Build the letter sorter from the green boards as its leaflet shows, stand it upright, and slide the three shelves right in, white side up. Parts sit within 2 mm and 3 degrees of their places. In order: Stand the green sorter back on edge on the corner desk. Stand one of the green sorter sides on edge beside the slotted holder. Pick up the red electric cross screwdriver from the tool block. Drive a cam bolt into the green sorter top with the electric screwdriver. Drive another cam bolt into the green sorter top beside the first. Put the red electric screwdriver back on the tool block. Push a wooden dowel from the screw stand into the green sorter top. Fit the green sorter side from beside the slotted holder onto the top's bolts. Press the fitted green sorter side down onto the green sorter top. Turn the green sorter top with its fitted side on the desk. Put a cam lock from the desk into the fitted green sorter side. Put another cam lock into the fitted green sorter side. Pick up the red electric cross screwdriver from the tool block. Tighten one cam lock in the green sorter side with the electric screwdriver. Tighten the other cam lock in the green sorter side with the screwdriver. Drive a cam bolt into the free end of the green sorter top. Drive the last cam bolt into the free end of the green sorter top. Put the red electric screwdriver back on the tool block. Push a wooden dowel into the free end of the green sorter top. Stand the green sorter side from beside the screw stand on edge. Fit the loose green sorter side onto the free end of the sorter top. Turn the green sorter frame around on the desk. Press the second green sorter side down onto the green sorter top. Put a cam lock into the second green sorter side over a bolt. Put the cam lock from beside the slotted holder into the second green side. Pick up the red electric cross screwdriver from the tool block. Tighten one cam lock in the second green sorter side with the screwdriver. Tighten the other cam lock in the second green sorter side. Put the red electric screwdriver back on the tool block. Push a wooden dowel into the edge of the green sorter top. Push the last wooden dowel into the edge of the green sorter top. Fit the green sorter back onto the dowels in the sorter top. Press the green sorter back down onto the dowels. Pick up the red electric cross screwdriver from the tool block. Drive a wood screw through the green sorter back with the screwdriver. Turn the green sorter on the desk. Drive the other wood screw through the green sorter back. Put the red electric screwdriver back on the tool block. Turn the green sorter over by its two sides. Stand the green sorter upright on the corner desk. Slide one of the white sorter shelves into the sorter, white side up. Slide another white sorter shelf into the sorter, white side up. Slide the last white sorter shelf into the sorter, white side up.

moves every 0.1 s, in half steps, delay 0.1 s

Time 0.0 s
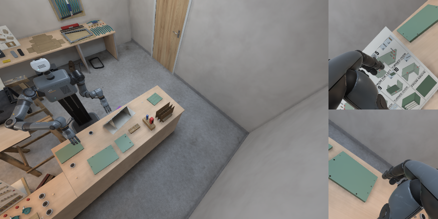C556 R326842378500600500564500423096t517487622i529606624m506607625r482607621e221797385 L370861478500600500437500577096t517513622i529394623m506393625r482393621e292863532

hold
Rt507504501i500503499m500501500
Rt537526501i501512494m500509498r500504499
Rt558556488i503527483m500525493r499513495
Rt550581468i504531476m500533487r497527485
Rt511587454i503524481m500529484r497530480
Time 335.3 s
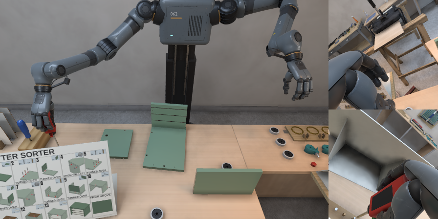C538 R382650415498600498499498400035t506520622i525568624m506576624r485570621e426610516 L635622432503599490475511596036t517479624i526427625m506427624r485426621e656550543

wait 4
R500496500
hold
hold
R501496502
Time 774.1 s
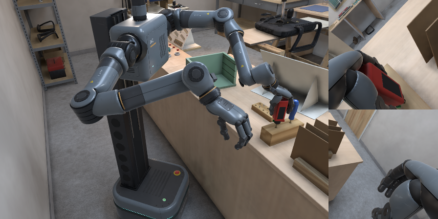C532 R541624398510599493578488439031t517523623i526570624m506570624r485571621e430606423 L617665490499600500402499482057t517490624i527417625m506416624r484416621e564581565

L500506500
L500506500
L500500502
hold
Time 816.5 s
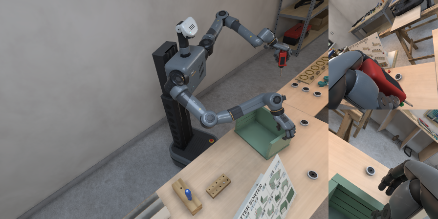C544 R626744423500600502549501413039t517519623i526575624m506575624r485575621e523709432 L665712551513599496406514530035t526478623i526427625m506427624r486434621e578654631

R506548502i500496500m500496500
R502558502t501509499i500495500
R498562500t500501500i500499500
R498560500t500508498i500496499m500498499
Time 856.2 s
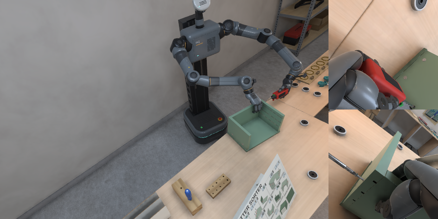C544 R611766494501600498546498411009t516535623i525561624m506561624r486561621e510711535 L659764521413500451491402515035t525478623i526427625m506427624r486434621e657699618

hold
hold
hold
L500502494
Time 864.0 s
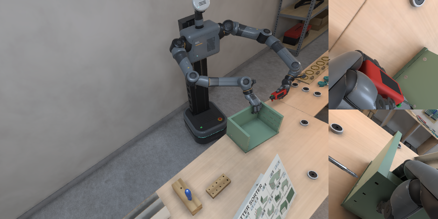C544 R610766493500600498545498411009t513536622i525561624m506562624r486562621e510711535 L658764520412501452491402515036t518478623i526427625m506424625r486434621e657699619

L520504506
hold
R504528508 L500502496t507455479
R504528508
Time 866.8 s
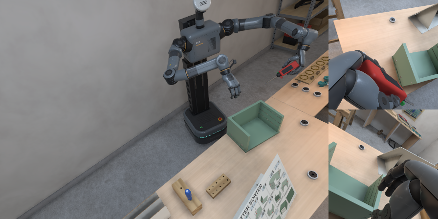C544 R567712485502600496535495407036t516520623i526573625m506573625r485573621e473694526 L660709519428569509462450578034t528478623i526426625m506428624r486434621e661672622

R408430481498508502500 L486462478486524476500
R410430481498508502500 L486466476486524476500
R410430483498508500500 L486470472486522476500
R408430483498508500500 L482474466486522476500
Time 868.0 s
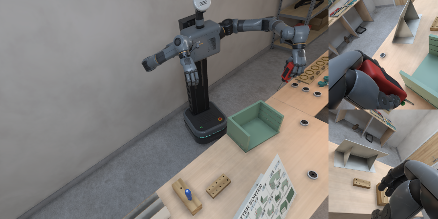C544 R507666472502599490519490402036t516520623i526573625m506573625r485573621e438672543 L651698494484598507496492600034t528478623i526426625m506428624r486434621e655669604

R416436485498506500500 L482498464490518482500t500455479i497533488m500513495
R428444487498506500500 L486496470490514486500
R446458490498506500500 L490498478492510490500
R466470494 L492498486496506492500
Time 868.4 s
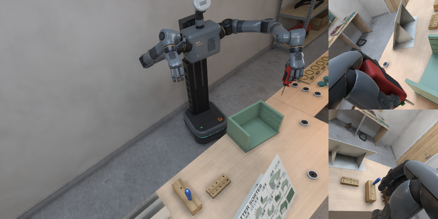C544 R488652468502599488514488402036t516520623i526573625m506573625r485573621e435666548 L647698486498600501509499600034t528478623i526426625m506428624r486434621e651670597

R484486498 L498498494498502496500
hold
hold
R500498502
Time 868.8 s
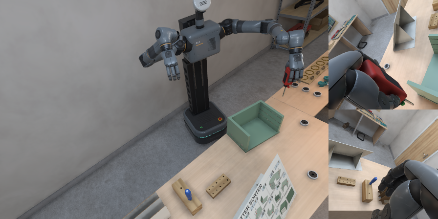C544 R486650468502599488514488402036t516520623i526573625m506573625r485573621e435665548 L647698485500600500510500599034t528478623i526426625m506428624r486434621e651670596

hold
hold
L498496504
L496494506e502492504
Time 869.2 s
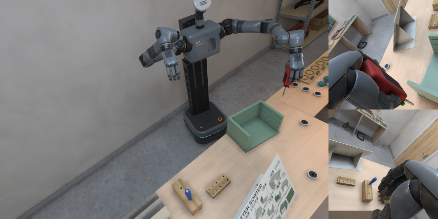C544 R486650468502599488514488402036t516520623i526573625m506573625r485573621e435665548 L647698485500600500510500600034t528478623i526426625m506428624r486434621e651670597

Re496494506 L496492506e502490508
hold
hold
hold
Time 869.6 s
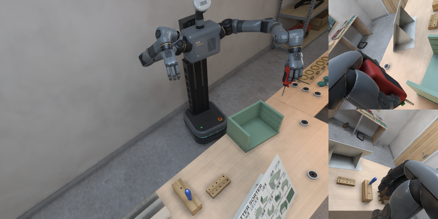C544 R486650468502599488514488402036t516520623i526573625m506573625r485573621e435664548 L647697486500600500510500600034t528478623i526426625m506428624r486434621e651668597

hold
B500500497
B500500490
B500500478
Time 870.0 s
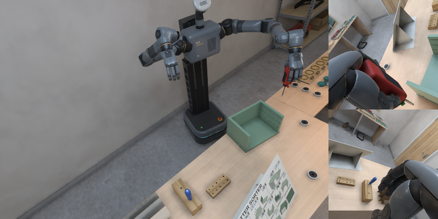C544 R485650469502599488513488402036t516520623i526573625m506573625r485573621e434664549 L645697484499600500511500599034t528478623i526426625m506428624r486434621e651668596

R494500502 L496496500 B500500465
B500500455
L492496498500502498500 B500500446
R494500502 L494496500t499455479 B500500439
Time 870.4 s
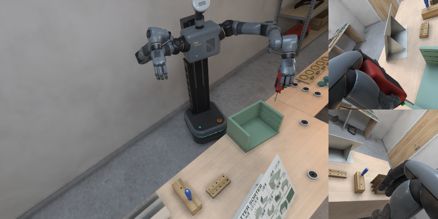C544 R464650476500599488500488401036t516520623i526573625m506573625r485573621e423664563 L625697471500600500524500597034t528478623i526426625m506428624r486434621e645668581

B500500432
B500500427
R498498504498502500500 L498496502 B500500424
B500500423
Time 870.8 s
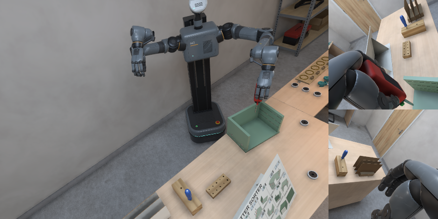C544 R434650492498599488481488403036t516520623i526573625m506573625r485573621e413664581 L592697456500600500542500591034t526478623i526426625m506428624r486434621e634668564

R498500502500500500500 B500500422
B500500424
B500500428
B500500434
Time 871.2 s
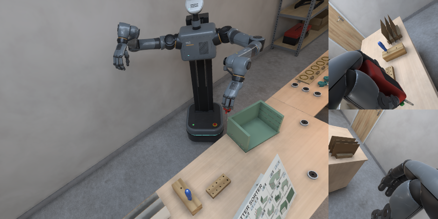C544 R403650518495599489459488410036t516520623i526573625m506573625r485573621e403664611 L548697447500600500562500578034t526478623i526426625m506428624r486434621e614668541

B500500441
R504498500 B500500448
R504498500 B500500458
L504498500 B500500469
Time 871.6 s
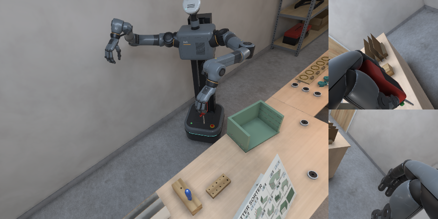C544 R384650542493599490444488418036t516520623i526573625m506573625r485573621e401664635 L515697447500600500575500567034t526478623i526426625m506428624r486434621e595668528

R504498500 L506498500 B500500480
R504498498 B500500491
L506496500 B504500498
R504498498 B511500501
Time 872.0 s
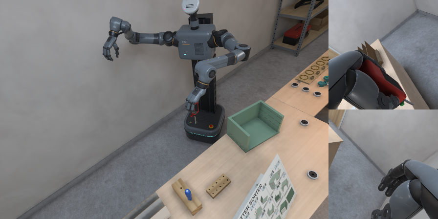C544 R380650550493599490439488421036t516520623i526573625m506573625r485573621e400664643 L505697448500600500578500563034t526478623i526426625m506428624r486434621e588668523

B521500501
B531500501
B539500501
B546500500
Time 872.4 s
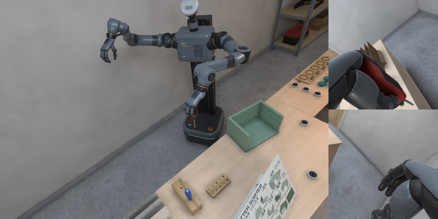C544 R375650538493599490440487421036t516520623i526573625m506573625r485573621e396664631 L501697436500600500578500563034t526478623i526426625m506428624r486434621e583668512

B553500500
B558500500
Lt502455479 B560500501
B562500501
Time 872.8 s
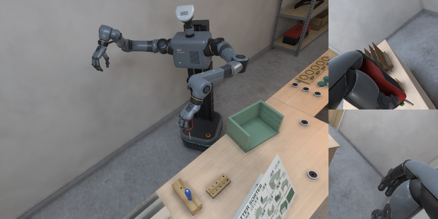C544 R367650518493599490440488421036t516520623i526573625m506573625r485573621e389664614 L493697417500600500578500563034t526478623i526426625m506428624r486434621e576668495

B562500501
B561500500
B558500500
B554500500
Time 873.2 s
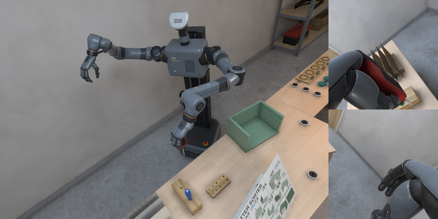C544 R355650489493599490440488421036t516520623i526573625m506573625r485573621e376664583 L481698388500600500578500563034t527478623i526426625m506428624r486434621e564668464

B548500501
B540500500
B533500500
B525500500
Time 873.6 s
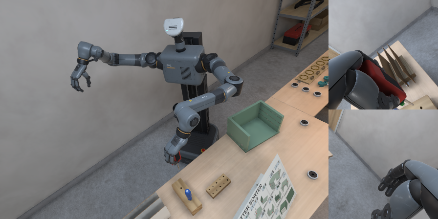C544 R348650471493599490440488421036t516520623i526573625m506573625r485573621e369664565 L474698371500600500578500563034t527478623i526426625m506428624r486434621e556668447

B515500500
hold
hold
hold
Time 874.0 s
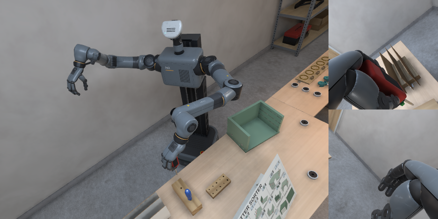C544 R347650467493599490440488421036t516520623i526573625m506573625r485573621e367664562 L473698367500600500578500563034t527478623i526426625m506428624r486434621e555668443

hold
hold
L498502498
L500514500
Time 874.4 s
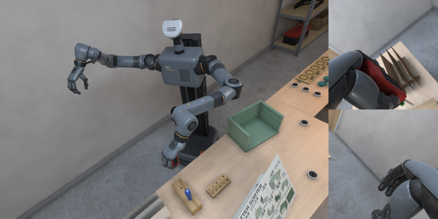C544 R347650468493599490440488421036t516520623i526573625m506573625r485573621e367664562 L473698368500600500578500563034t527478623i526426625m506428624r486434621e555668444

L500532502
L500556500
L498578498
L496592496
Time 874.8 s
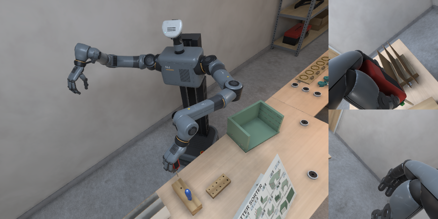C544 R347650469493599490440488421036t516520623i526573625m506573625r485573621e367664562 L473710368500600500578500563034t527478623i526426625m506428624r486434621e556674444

L496598496
L498592500e502532502
L498578502
L500552500
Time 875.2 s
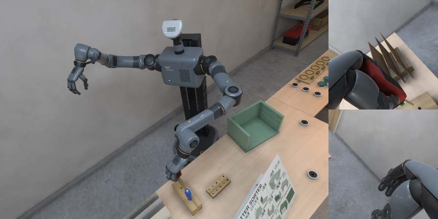C544 R347650468493599490440488421036t516520623i526573625m506573625r485573621e367664562 L472730367500600500578500563034t527478623i526426625m506428624r486434621e556682444

L500534500
L500514500
L500504502
hold
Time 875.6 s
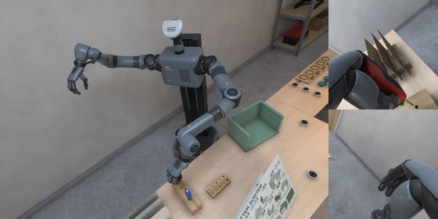C544 R347650468493599490440488421036t516520623i526573625m506573625r485573621e367664562 L472735367500600500578500563034t527478623i526426625m506428624r486434621e555684444

hold
L500504502500510500500
L500514500500518500500
L500520500500514500500
L500518502500508500500
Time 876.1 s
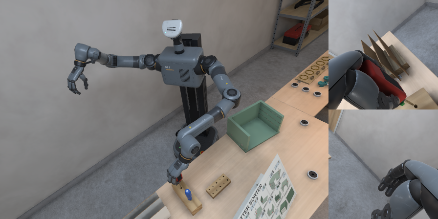C544 R347650469493599490440488421036t516520623i526573625m506573625r485573621e367664562 L472737367500600500582500557034t527478623i526426625m506428624r486434621e554685444

L500518502
L502516502500502500500
hold
L500500502
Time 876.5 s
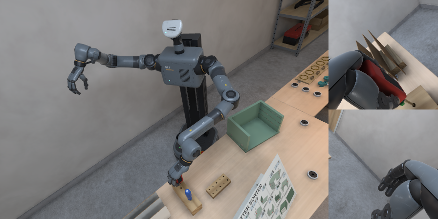C544 R347650468493599490440488421036t516520623i526573625m506573625r485573621e367664562 L472742367500600500584500554034t527478623i526426625m506428624r486434621e554687444

hold
hold
L500512500
L500528500
L500542502
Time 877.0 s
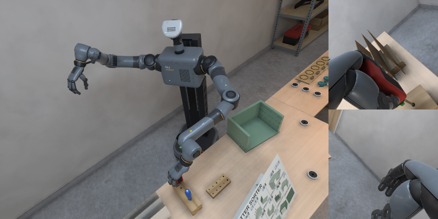C544 R347650469493599490440488421036t516520623i526573625m506573625r485573621e367664562 L472744367500600500584500554034t527478623i526426625m506428624r486434621e553689444

L500544500
L502538500
L500526502
L500520502
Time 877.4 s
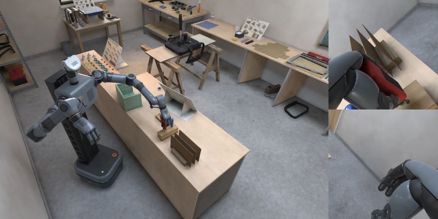C542 R405717431510599493580488441036t516520623i526573625m506573625r485573621e310731449 L504820558500600500445500583034t527478623i526426625m506428624r486434621e424759636

L498514500
L500506500
L500500500
hold
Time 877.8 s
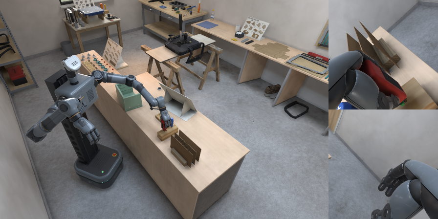C542 R405717431510599493580488441036t516520623i526573625m506573625r485573621e310731449 L504823558500600500445500583034t527478623i526426625m506428624r486434621e424761635

hold
R500510508500494500500t501498500i500502500m500502500r500502500 L500498500t501475493i498517496m500507498
R504524514500488500500 Lt500501500i500501500m500501500
R508540522500482502500 Li500499500m500499500r500499500
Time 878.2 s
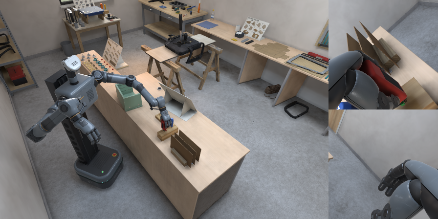C542 R405719433510599493583488445039t517519623i526575625m506574625r485575621e309732449 L504823558500600500445500583036t527479623i526426625m506428624r486434621e424761635

R510554530500476502500 Lt500501500i500498500m500498500r500498500
R512566536498470502500 Li500498500m500497500r500497500
R514574540500466502500 Lt500501500i500498500m500497500r500496500
R516576542500464502500 Lt496509499i501493499m500492500r499488500
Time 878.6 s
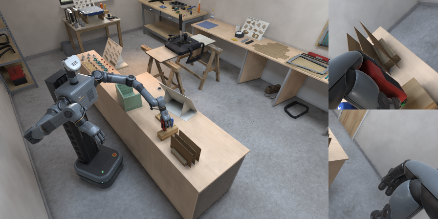C542 R408733440510599495593489465040t517518623i526575625m506575625r485575621e304737449 L504823558500600500445500583041t527481623i526423625m506424624r485431621e424761635

R516578544500464502500 Lt492513500i501488499m500487500r498483500
R518580544500462502500 Lt492512500m500487500r499485500
R518580544500462504500 L500498500m500493500r499491499
R516578544500464504500 L500480500t497502500i500499500m500499500e502484506
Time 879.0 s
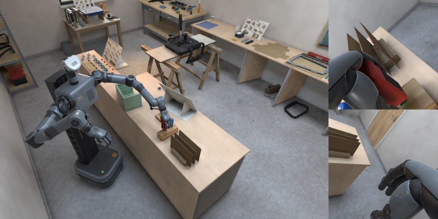C542 R411749449509599496599490489040t517518623i526575625m506575625r485575621e303745449 L504823558500600500445500583065t520494623i527412625m506411624r484414622e424761635

R516578544500464502500 L500456500
R516578544500464502500 L498432502r500499500
R516578544500464502500 L498416502t499500500
R516578544500464502500 L494412502
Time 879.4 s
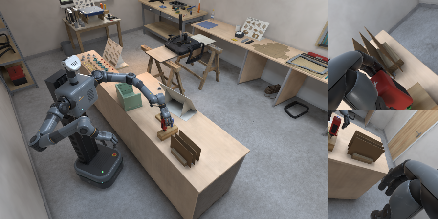C542 R415768460508600498598493520040t517518623i526575625m506575625r485575621e305756450 L504809558500600500444500583066t517495623i527412625m506412624r484412621e425754638

R518578542500464502500 L484416500500504502500
R518578542498464502500 L448440505500520500500e492468544
R516578544498464502500 L412466511500538500500
R513576546500464502500 L390488515500548502500
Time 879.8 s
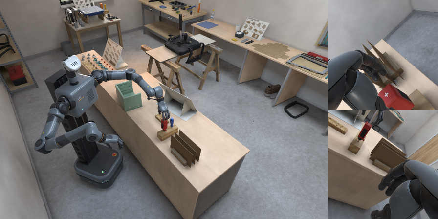C542 R419786469506600499589495546040t517518623i526575625m506575625r485575621e310765451 L493796558501600500457500590067t517495623i527412625m506412624r484412621e423748647

R515578546500464502500 L380496515498550502500
R518580544500464504500 L378502515500552502500
R518578542500464504500 L380504513500552502500
R518578542498464502500 L380510513500554502500e478492540
